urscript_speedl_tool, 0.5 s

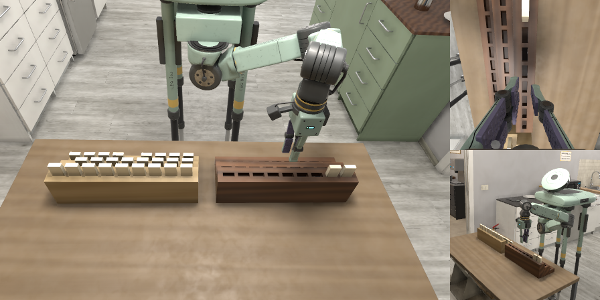R 205 546 501, 1 100 0, 5 0 -100, 18. Base. Camera 742, 5 74 67, 100 -7 0

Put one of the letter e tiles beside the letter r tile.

speedl(in_tool([-0.229, 0.001, -0.004, 0.00, 0.00, 0.00]), a=5)
rq_move(216)
set_base([0.000, 0.000, 0.000])
